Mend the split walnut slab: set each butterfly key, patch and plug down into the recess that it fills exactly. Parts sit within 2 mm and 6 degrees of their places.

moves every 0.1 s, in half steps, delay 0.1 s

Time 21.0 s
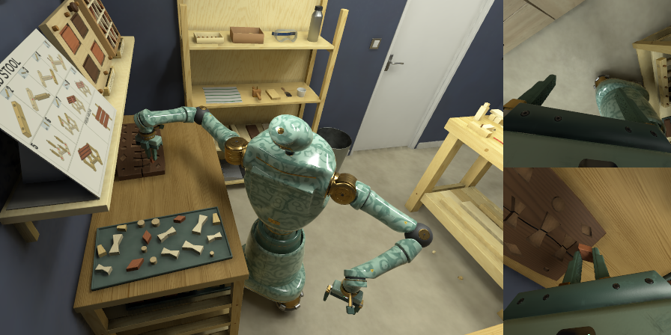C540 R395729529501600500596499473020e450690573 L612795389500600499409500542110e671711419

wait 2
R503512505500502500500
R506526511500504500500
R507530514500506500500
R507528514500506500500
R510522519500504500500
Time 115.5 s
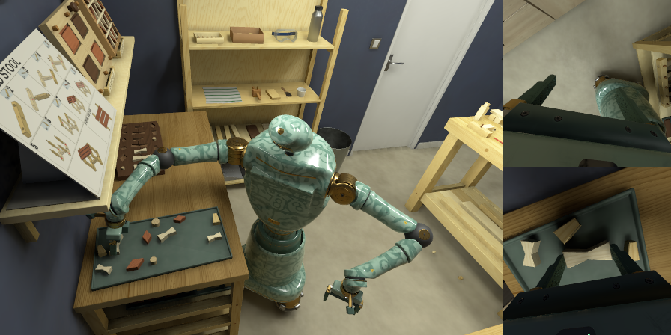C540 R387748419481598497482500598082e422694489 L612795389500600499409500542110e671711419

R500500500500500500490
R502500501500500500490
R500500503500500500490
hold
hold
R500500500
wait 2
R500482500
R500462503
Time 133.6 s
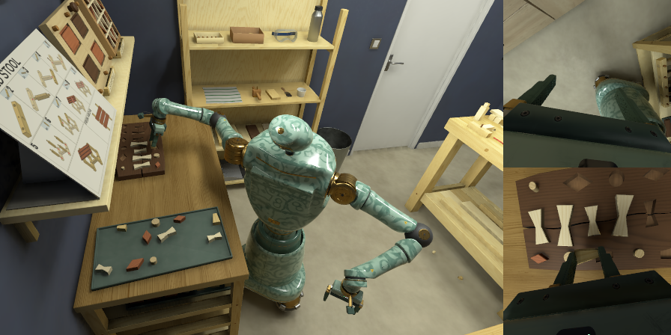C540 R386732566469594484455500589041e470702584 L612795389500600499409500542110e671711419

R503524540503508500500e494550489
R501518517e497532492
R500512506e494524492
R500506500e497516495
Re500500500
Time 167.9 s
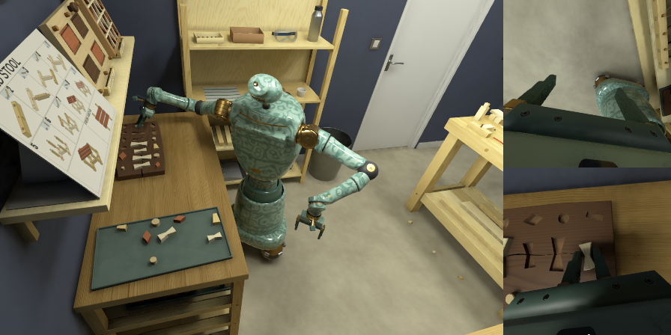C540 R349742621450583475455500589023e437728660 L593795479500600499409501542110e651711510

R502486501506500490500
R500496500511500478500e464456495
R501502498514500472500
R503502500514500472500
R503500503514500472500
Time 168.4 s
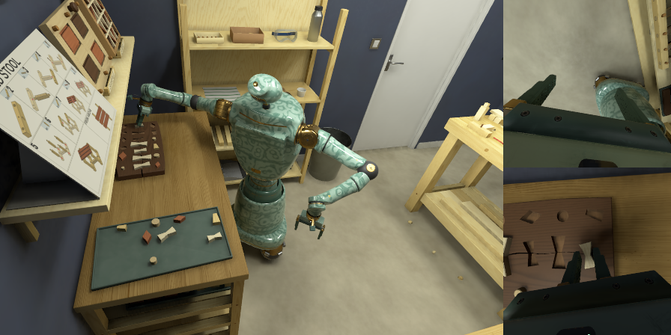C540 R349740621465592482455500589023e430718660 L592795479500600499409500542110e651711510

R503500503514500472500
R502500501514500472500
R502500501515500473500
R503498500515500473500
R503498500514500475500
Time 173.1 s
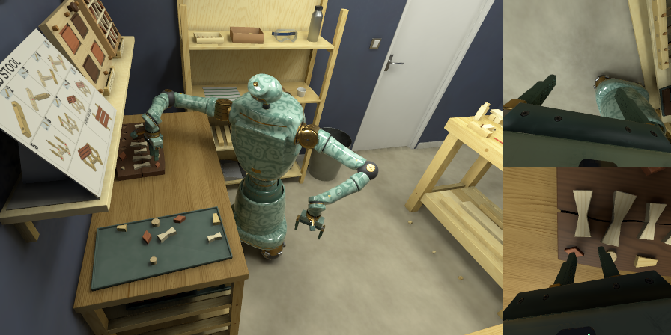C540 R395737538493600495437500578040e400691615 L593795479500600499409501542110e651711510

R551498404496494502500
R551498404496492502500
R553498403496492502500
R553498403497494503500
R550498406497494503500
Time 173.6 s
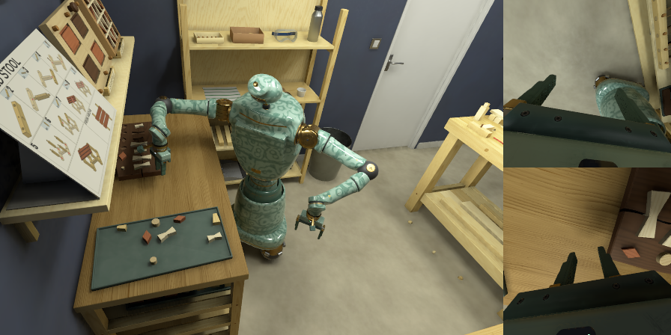C540 R410737511492599493432500574040e399688589 L593795479500600499409501542110e651711510

R551498404496494502500
R551498404496494502500
R551498404496492502500
R551498404496492505500e552494413
R550496403496494505500
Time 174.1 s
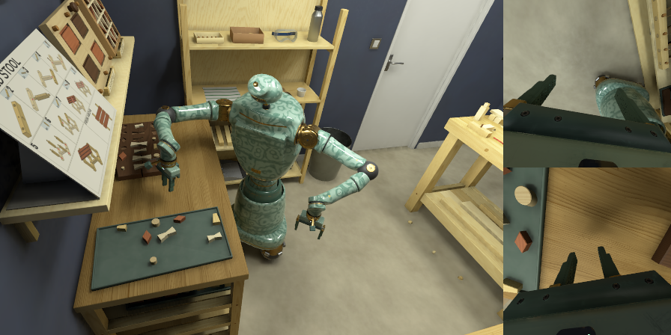C540 R425737485491599490428500569040e408687563 L593795479500600499409501542110e651711510

R550496403495494503500
R550498403496492502500
R545504412496492502500
R539512425495494503500
R525520447495494503500
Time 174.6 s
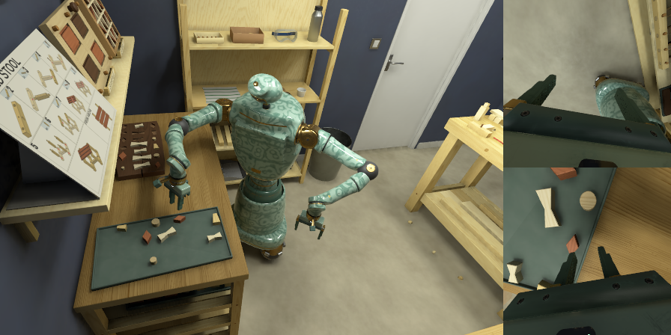C540 R438738460490599488424500565040e428688539 L593795479500600499409500542110e651711510

R513526469496492502500
R502520486496494502500
R498512496497496503500
hold
hold
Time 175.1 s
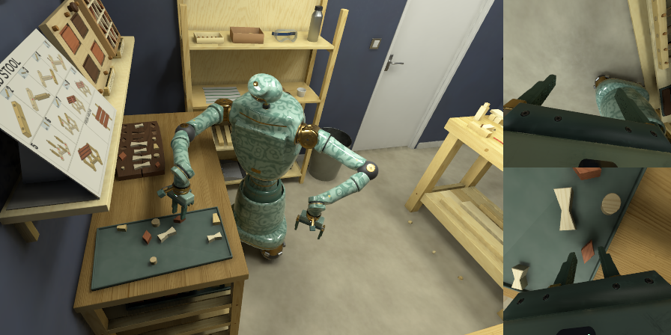C540 R441743453489598485421500561040e437692534 L593795479500600499409500542110e651711510

hold
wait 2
R502510501
R500520503
R499522502
R499520502
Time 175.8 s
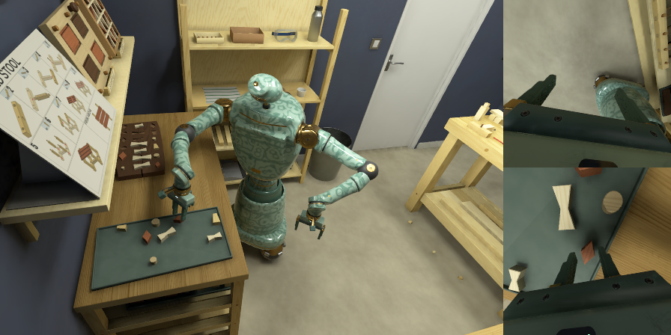C540 R441745454489598485421500561040e436693534 L593795479500600499409500542110e651711510

R502514501
R502506501
hold
R499500502
R499500502500500500460
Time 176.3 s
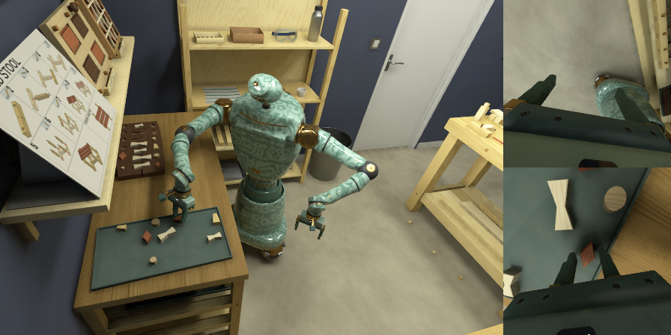C540 R442748454489598485421500561040e436695534 L593795479500600499409500542110e651711510

hold
hold
hold
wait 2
R500480500
R500460503
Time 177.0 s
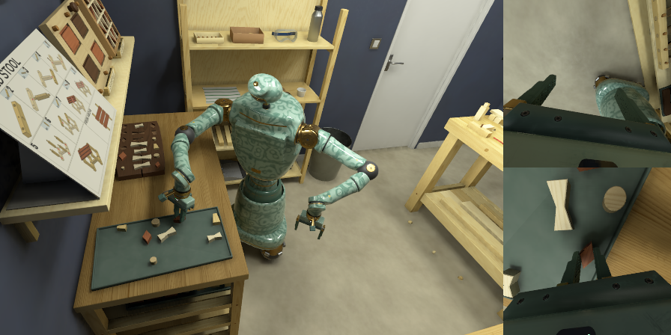C540 R441749454489598485421500561024e436695534 L593795479500600499409500542110e651711510

R498440506e495464506
R492432512500502500500e489458512
R475428534500510500500
R456438560500518500500
R440462578500526500500
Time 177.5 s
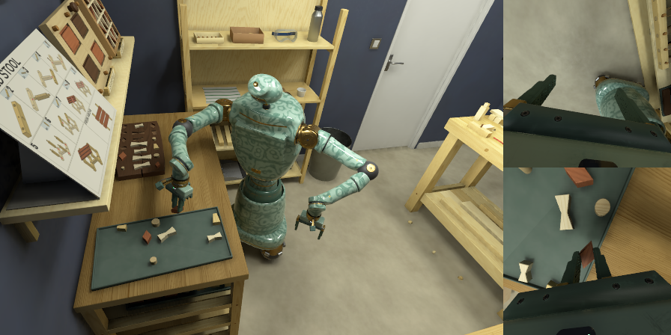C540 R439733457488598484422500563024e432686537 L593795479500600499409500542110e651711510

R433486590501530498500
R430498593501530498500
R431502591503530500500
R431502591503532500500e448490582
R431502591501532498500e453490584
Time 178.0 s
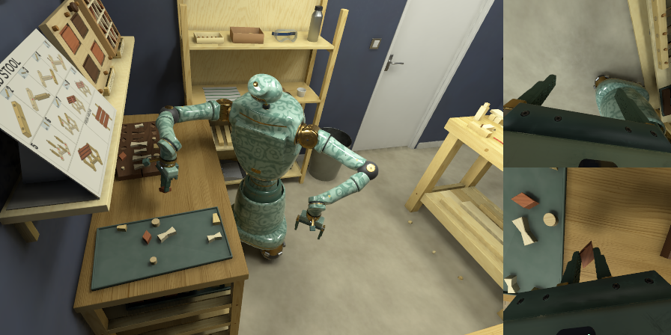C540 R421728480484598488442501581024e413682557 L593795479500600499409500542110e651711510

R433500593501530498500
R431500594503530500500
R430500593503532500500
R431502591501532498500
R430502593500530500500
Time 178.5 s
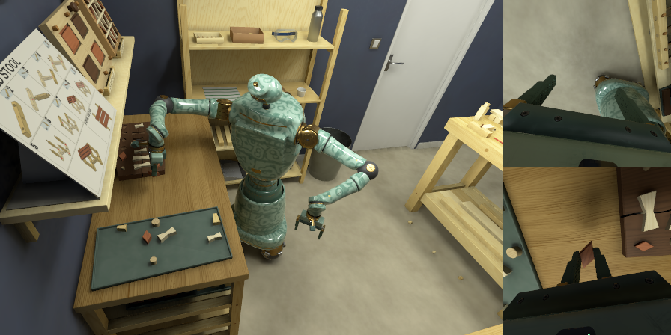C540 R403728504482598493467500594024e402681579 L593795479500600499409500542110e651711510

R433502593502530501500
R431500594502532501500
R431500591501530498500
R431500591501530498500
R431500591502532501500
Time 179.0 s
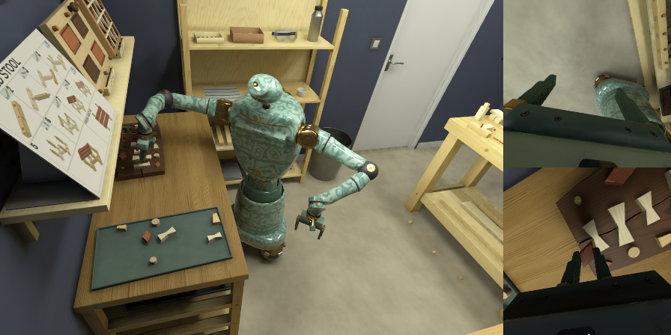C540 R384728529481598499495500600024e399685601 L593795479500600499409500542110e651711510

R434500591502530501500
R435500590502530501500
R433500590500530500500
R433500590500530500500
R433500593502530501500
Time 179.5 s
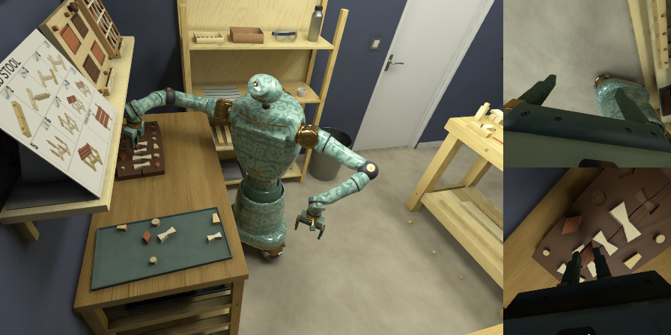C540 R365728553481598505524500597024e400690617 L593795479500600499409500542110e651711510

R435500590502530501500
R439500582502530501500
R447498570502530501500
R460498555502528501500
R473498540500522500500
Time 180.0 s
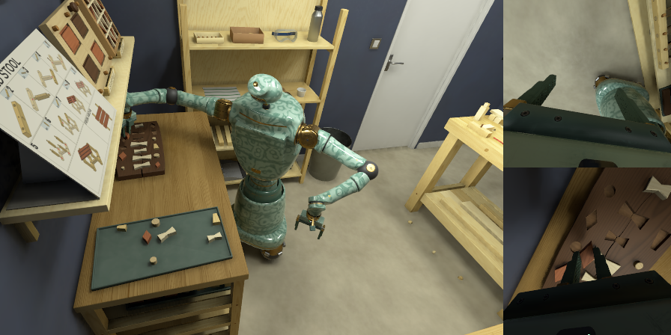C540 R348728576483598510551500586024e402692625 L593795479500600499409500542110e651711510

R482498524499514502500
R489500512500508503500
hold
hold
hold
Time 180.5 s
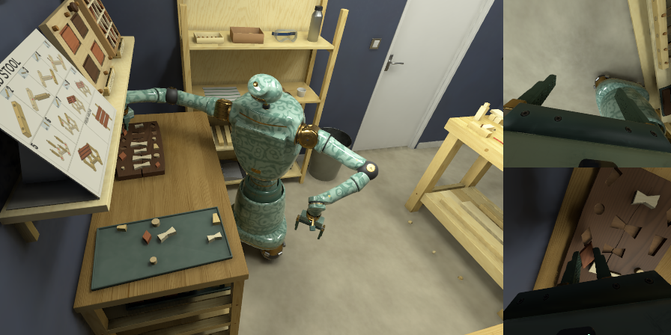C540 R343729582484598512561500579024e402692625 L593795479500600499409500542110e651711510

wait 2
R496512505
R491524508
R489530509
R488530511
R485522514498500499500
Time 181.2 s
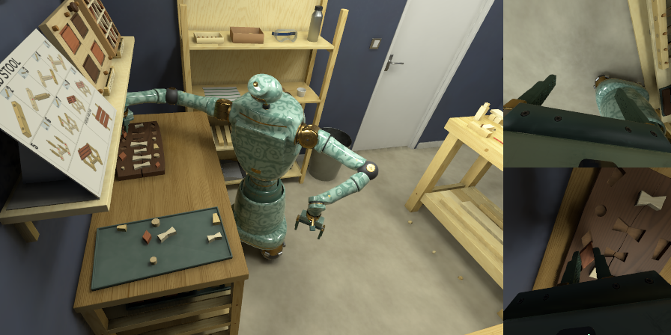C540 R342733584484598513561500579024e402693626 L593795479500600499409500542110e651711510

R483514517
R487510512
R495510506
hold
R500500500
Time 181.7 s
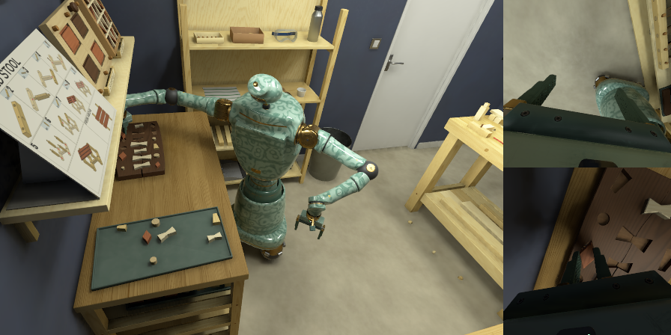C540 R338738587485598512561500579024e402694626 L593795479500600499409500542110e651711510

hold
hold
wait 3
R502508501
R502514501
R500514503
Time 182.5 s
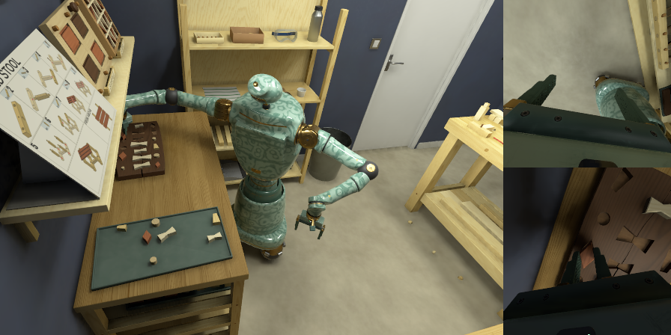C540 R338739587485598512561500579024e402694626 L593795479500600499409500542110e651711510

R499512502
R502510501
R502508501
R500510500
R500514500
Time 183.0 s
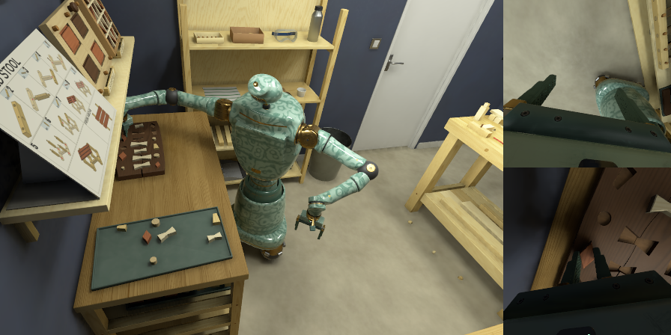C540 R338742587484598512561500579024e402694626 L593795479500600499409500542110e651711510

R499520502
R499514502
R499510502
R499510502500500500500
hold
hold
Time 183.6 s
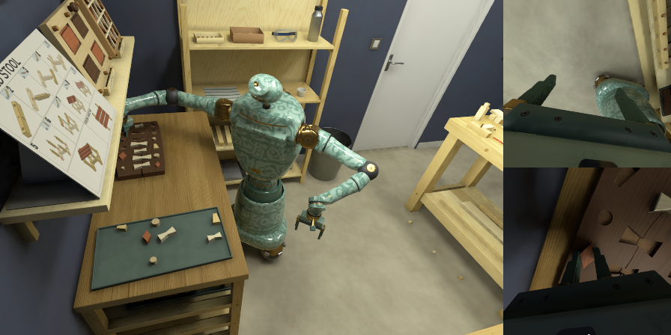C540 R338744587484598512561500580024e402694626 L593795479500600499409500542110e651711510

R499504502
R500502500500500500510
R500500500500500500508
hold
hold
hold
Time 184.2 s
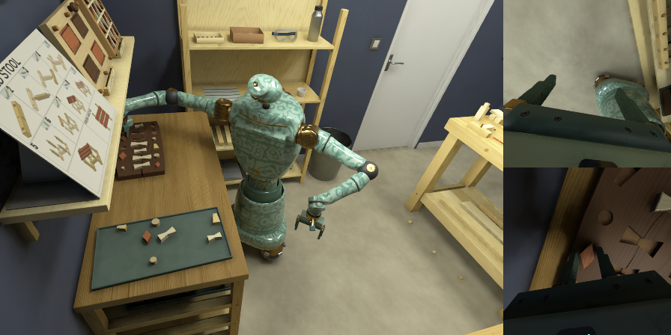C540 R338744587485598512561500579034e402695626 L593795479500600499409500542110e651711510

hold
hold
hold
hold
R502486501
R502474501
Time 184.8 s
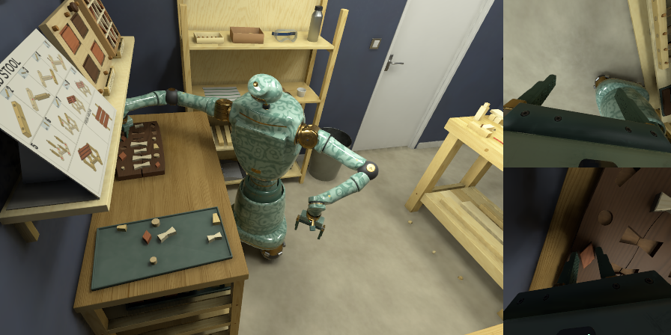C540 R338744587484598512561500580032e402694626 L593795479500600499409500542110e651711510

R500468500
R500468500
R500470500
R500472500
R500478500
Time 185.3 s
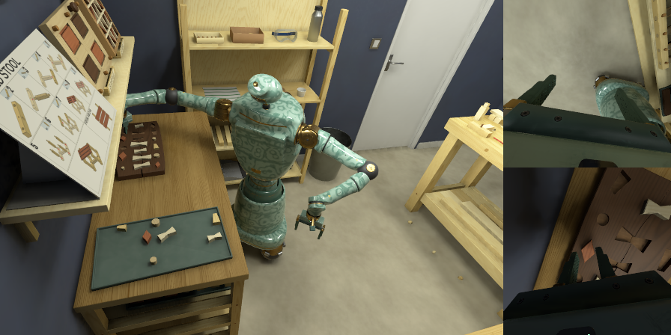C540 R338736587484598512561500580032e402693626 L593795479500600499409500542110e651711510

R500484500
hold
hold
R502500501
hold
hold
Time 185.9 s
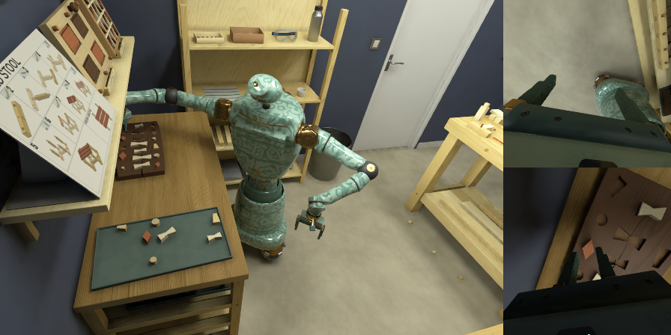C540 R338733587484598512561500580032e402693625 L593795479500600499409500542110e651711510

B503502502
B507505507
B513509512
B517512515
B521515518
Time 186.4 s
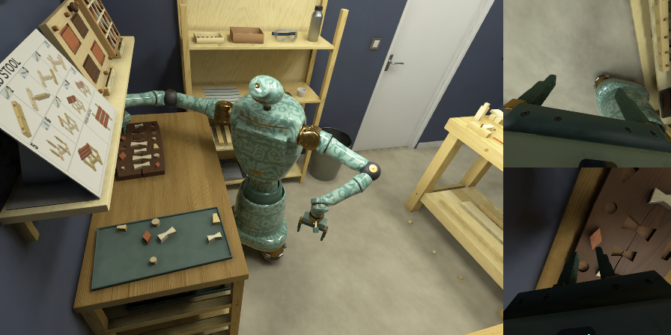C540 R339733577484598512559500581032e402693619 L596795476500600499408501540110e654711508

B523517521
B525518523
B526519524
B526518523
B524517521
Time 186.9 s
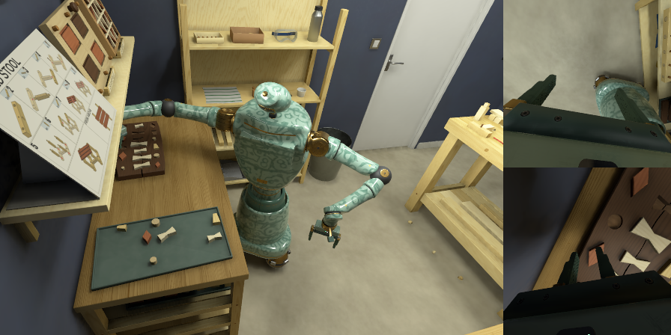C540 R346733544483598510552500586032e404693592 L610795465500600499405500532110e664711502

B521515519
B517513516
B513510512
B509506508
hold
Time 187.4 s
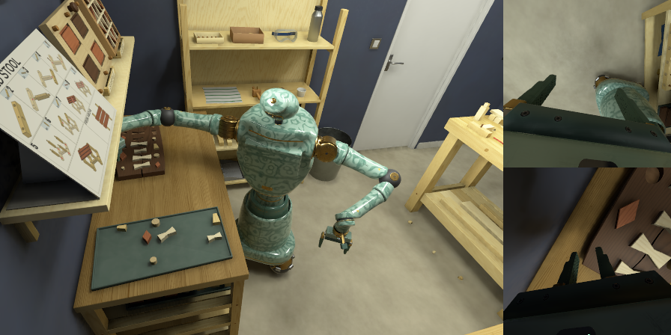C540 R352733520483598509546500589032e408693570 L621795457500600499403500526110e673711497

hold
hold
hold
hold
hold
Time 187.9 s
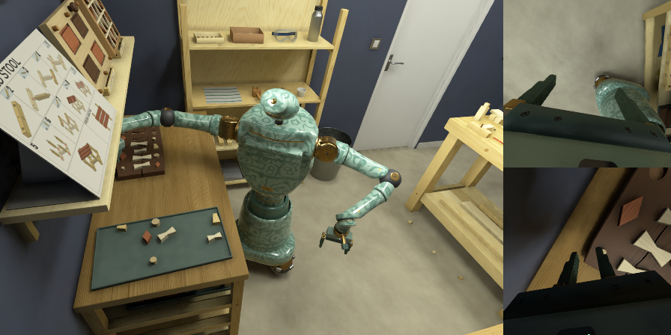C540 R352733519483598509546500589032e408693568 L621795457500600499403500526110e674711497

hold
R513500488
R526500473
R538500459498500499500
R549502447498500496515
